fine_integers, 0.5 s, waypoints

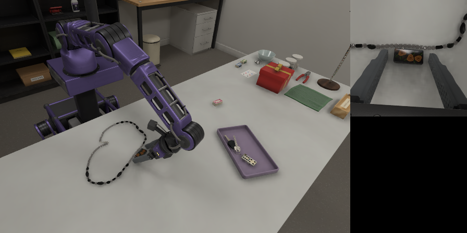R 512 -16 765, -65 -25 -72, -35 94 0, 66. Camera 950 -297 1370, -55 54 -64, 66 75 6
51224,-1637,76451,4283,-23430,1737,6632

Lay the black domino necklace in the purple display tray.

51235,-1633,75943,4266,-23480,1782,5644
